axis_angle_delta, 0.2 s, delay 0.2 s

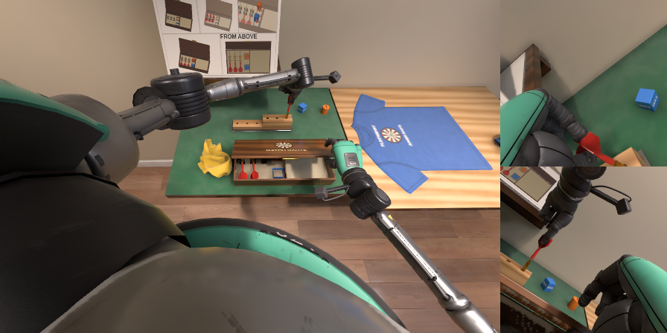R 473 -63 155, 56 27 -78, 71 33 62, 15, tips 15 26 125, 15 68 125, 6 43 74, -10 40 66, -21 39 60. L 665 120 156, 9 3 -100, -91 -40 -10, 0, tips 15 -40 123, 18 -54 125, 7 -45 63, -10 -42 56, -22 -42 51. Base. Head 24 59. Camera 64 27 637, 46 21 -86, 41 -91 0

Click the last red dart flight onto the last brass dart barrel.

right position: 0.0 0.0 0.0; gripper: 1.3; thumb: 0.0 0.2 0.0; index: 0.0 0.0 0.0; middle: 0.0 0.0 0.0; ring: 0.0 0.0 0.0; little: 0.1 0.0 0.0
left position: 0.0 0.1 -0.5; rotation: -0.93 0.37 0.00 0.7; thumb: 0.4 -2.4 -1.0; index: 0.3 2.3 -1.1; middle: 0.0 0.0 0.0; ring: 0.0 0.0 0.0; little: 0.1 0.0 0.0
base: 0.0 0.0 0.0
head: -0.1 -0.1
